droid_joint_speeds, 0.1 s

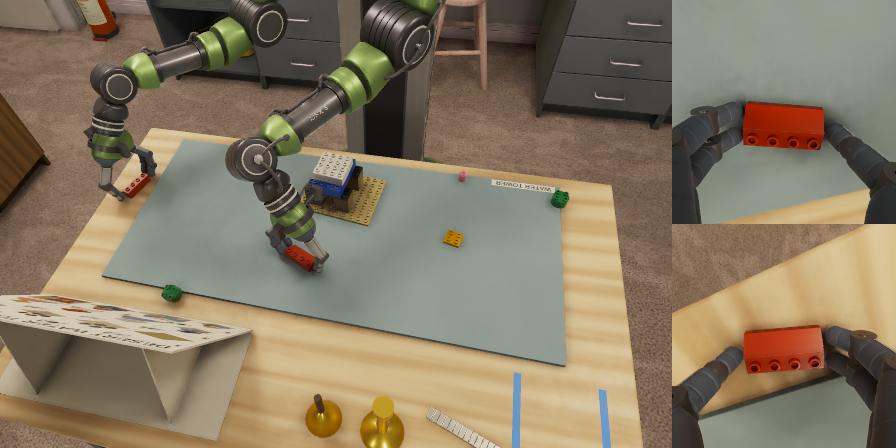R joints 37 3 95 15 -60 156, 469 -482 19, 0 0 -100, -96 28 0, 70, tips 0 -44 146, 12 43 147, -12 43 147. L joints -35 34 50 -39 -93 -78, 588 -46 27, 0 1 -100, 40 91 1, 69, tips 0 43 145, 12 -43 147, -12 -42 147. Torso joints 609. Base. Camera 1065 198 816, -57 -20 -80, -24 97 -6

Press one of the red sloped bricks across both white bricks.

[0.00, 0.00, -0.01, 0.00, 0.00, 0.00, 0.52, 0.000, 0.019, 0.000, 0.000, -0.010, 0.000, 0.000, 0.000, 0.000, 0.00, 0.01, -0.01, 0.00, 0.01, 0.00, 0.53, 0.000, -0.010, 0.000, 0.000, 0.010, 0.000, 0.000, 0.010, 0.000, 0.000, 0.000, 0.000, 0.00]
